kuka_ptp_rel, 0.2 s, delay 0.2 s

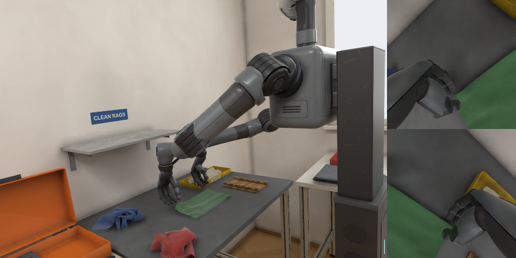R joints 47 6 -49 51 38 -78 40, 580 -17 54, -55 -4 -83, 83 6 -55, 20, tips 17 29 124, 25 65 125, 6 65 125, -14 65 121. L joints 38 37 -53 76 52 -74 43, 559 201 51, -55 -4 -83, -83 -6 56, 20, tips 17 -28 123, 25 -65 125, 6 -65 125, -14 -65 121. Torso joints 795. Base. Camera -297 928 502, 69 -71 -13, -72 -69 -8

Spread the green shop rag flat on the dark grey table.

R: PTP_REL {A1 -1.02, A2 0.92, A3 0.00, A4 2.61, A5 -0.94, A6 -0.46, A7 0.88}
R: GRIP(25.7)
R: SET_thumb({thumb_x 0.0, thumb_y -3.8, thumb_z 0.0})
R: SET_index({index_x 0.4, index_y 3.7, index_z -0.5})
R: SET_middle({middle_x 0.0, middle_y 4.1, middle_z 0.0})
R: SET_ring({ring_x 0.3, ring_y 2.9, ring_z 0.0})
L: PTP_REL {A1 -0.86, A2 0.96, A3 0.06, A4 2.51, A5 -1.32, A6 0.53, A7 0.96}
L: GRIP(24.8)
L: SET_thumb({thumb_x 0.1, thumb_y 3.1, thumb_z 0.0})
L: SET_index({index_x 0.0, index_y -3.2, index_z -0.2})
L: SET_middle({middle_x 0.0, middle_y -2.6, middle_z 0.3})
L: SET_ring({ring_x 0.3, ring_y -3.9, ring_z 0.0})
